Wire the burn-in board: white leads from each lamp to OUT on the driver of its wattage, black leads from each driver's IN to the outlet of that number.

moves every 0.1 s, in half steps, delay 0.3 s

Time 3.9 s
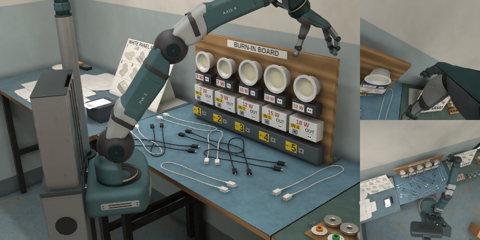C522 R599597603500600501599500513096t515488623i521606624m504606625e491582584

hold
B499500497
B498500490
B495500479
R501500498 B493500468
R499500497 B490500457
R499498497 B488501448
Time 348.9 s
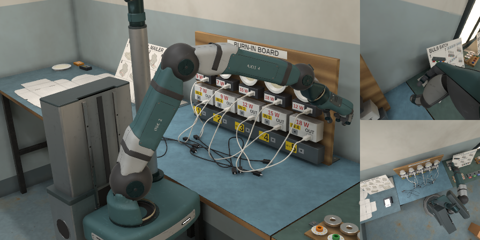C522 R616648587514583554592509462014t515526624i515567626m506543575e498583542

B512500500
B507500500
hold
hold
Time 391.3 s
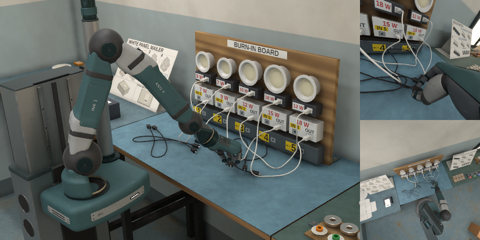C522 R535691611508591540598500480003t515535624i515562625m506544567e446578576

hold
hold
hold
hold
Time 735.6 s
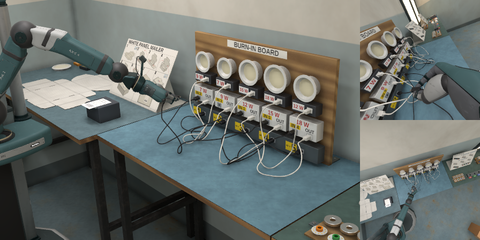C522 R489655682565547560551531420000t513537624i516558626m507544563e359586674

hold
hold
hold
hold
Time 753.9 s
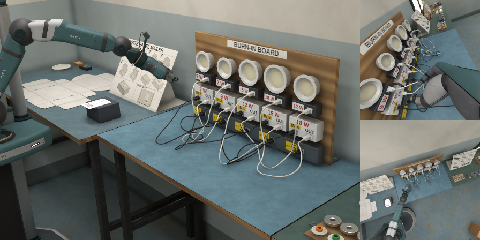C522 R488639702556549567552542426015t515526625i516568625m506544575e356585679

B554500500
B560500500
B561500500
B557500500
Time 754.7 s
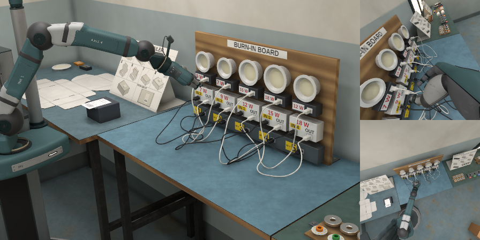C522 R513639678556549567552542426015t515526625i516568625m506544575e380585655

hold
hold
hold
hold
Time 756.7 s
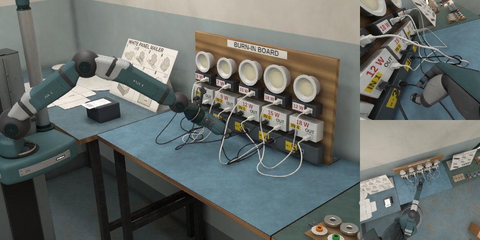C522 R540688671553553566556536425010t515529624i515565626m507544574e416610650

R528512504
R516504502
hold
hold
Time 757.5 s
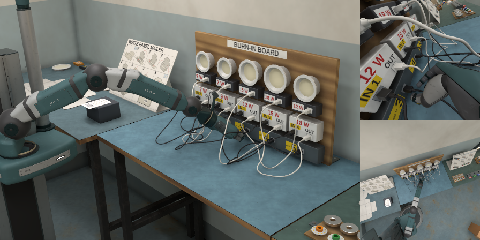C522 R550692673553553566556536426010t515529624i515565626m507544574e423622651

hold
Rt500504501i501493500
hold
Rt500505500
Rt500504499i500495499
Rt500509497i501491497m500500498
Rt500502500i500500499m499500500
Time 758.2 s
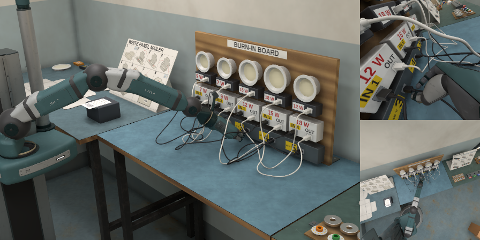C522 R550692673553553566556536426005t515532625i516559626m507544575e423622651

Ri500503501
R504500501t500499500i500500501
R505500504500498500500t501505498i501493498m500500498
R504500506t500500501i500501500m501500500
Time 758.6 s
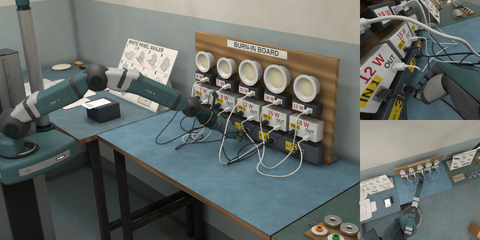C522 R550692674553553566556536426000t515537623i516554624m506544574e423622651

R504498506
R506498507i499505501m500500501
R506500507t500499500i499502500
R504500508
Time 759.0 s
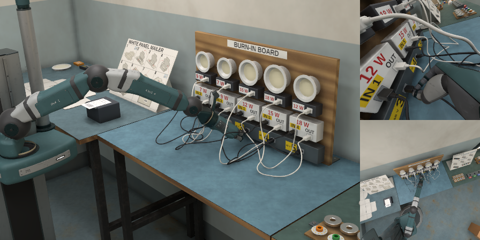C522 R551692674553553566557536426000t515537624i516555625m506544574e423623652

R505500508
R508500507
hold
R505500508498498499500i500500501
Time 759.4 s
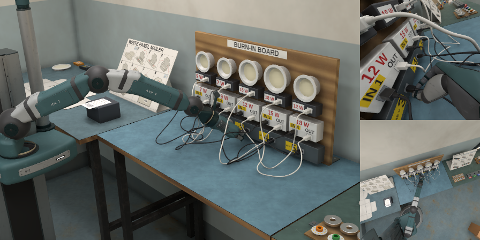C522 R551692675553553567557536426000t515536625i516558625m506544574e424624652

hold
Rt501501499
Ri500499500
hold
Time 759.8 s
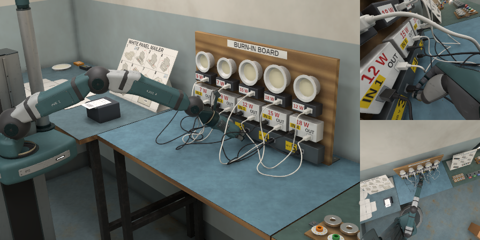C522 R552692675552553566557536426001t515535625i516559625m506544574e424625652

Rt501501500
Ri500499499
Ri500498499
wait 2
R500498504501500498500t501503499i501496499
R498498499t500506498i501493498m500500498
R497496497m500500497
R495496496500500500500m500500497
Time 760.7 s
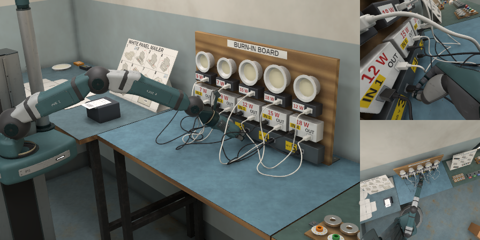C522 R552692675552554566557536426001t515535624i516559625m506544574e424625652

R497496497t501504499m500500497
R500496496t501505499i501495498m500500497
R501496498t500506498i501494498m500500497
R502498501t500507498i501493498
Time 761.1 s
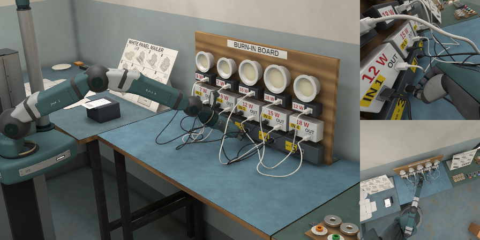C522 R551692675553553566557536426000t515539623i516555624m506544572e423624652

R502498505t500508497i501492497m500500497
R504498508t500506498i501494498m500500497
R505498510t500504499i501496499m500500497
R507498511m500500497
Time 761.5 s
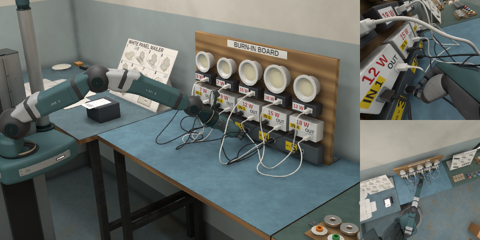C522 R551691674553553566557536426000t516540623i516554624m506544569e423624652

R508498512i501495498
Rt501505499m500501498
R508498514501498498500t501504499
Ri501495499
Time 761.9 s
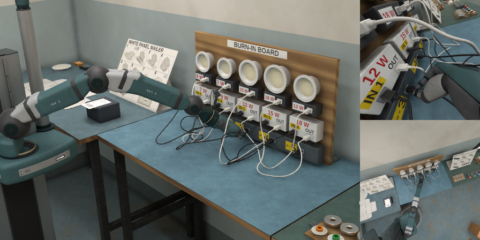C522 R552691674552553566557536426000t515540623i516554625m506544565e424624652

hold
hold
Rt501503499i501496498
Rt500501500i500497499m500499502
R509498510i500498499m500499503
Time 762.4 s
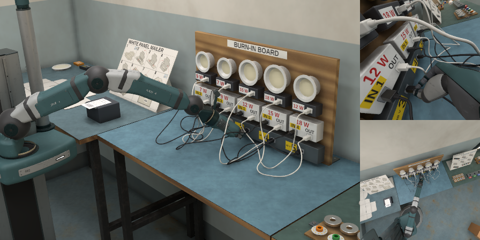C522 R552691675552553566557536426000t515541623i516555625m506545563e424624652

Rt501501500i501496499m500499503
Rt501502500
hold
R507498511
R504500508501500498500t500497500i500500499m500500502
R501500503t500490501i499507501m500500505
R499498497t500485501i499511501
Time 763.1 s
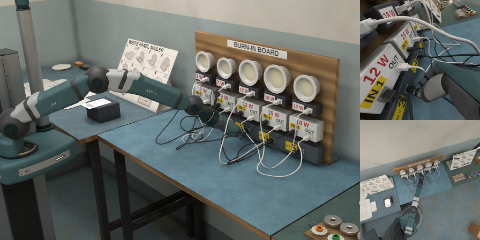C522 R552691675552553566557536426000t515541623i516555625m506544566e424625652

R496496494500500500500t501486501i499512501m500501504
R492494488500502500500t500493500i499510500m500500502
R483492487i500504500m500500502
R470488489i500501500
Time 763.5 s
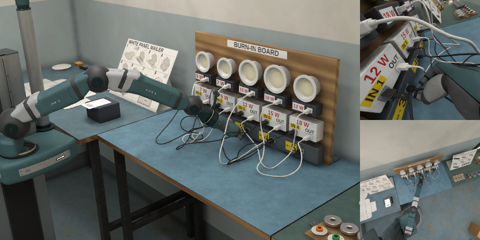C522 R551691675553553566557536426004t515533624i516560625m506544571e423624652

R457482490i500499500m500500501
R441474491m500499501
R433464490
R432448488m500500501
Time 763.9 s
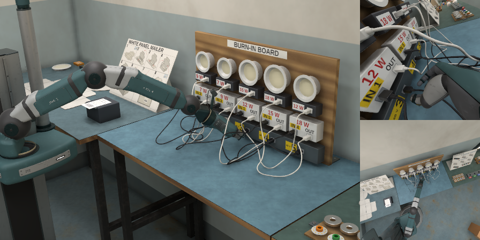C522 R548690672554553566556536426015t515526624i515569625m506544573e421619651

R433430484499502502500
R439414482
R447404481499502502500
R459394483499502502500
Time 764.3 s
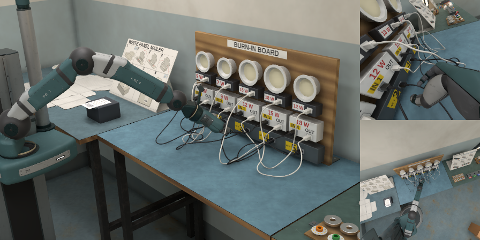C522 R536682670554553565556536425015t515526624i515568625m507543574e412605649

R468384482500502500500
R477380481500504500500
R485380477
R495384473499504502500
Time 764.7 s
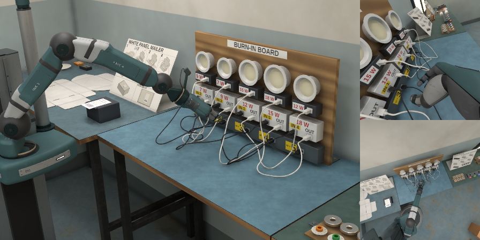C522 R525663665555553564555536424015t515526624i515568625m507544574e398591647

R500392470500506500500
R503430480
hold
R503498499
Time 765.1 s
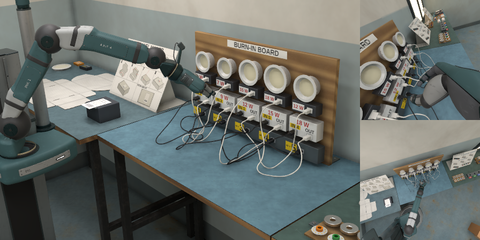C522 R521639661557553563552536423015t515526624i515568625m507544575e388585645

hold
hold
hold
hold
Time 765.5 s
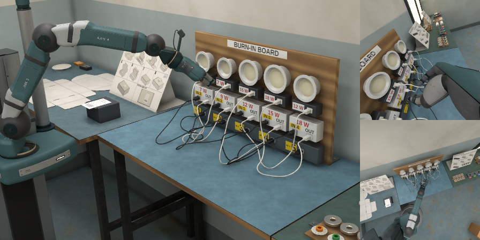C522 R522630658558553562551536422015t515526624i515568625m507544575e387584645

hold
hold
hold
hold
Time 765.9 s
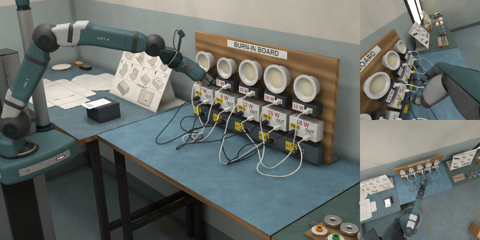C522 R522630658558553562551536422015t515526624i515568625m507544575e387584645

hold
hold
hold
hold
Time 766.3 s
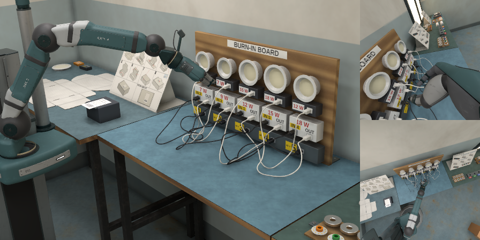C522 R522630658558553562551536422015t515526624i515568625m507544575e387584645

done
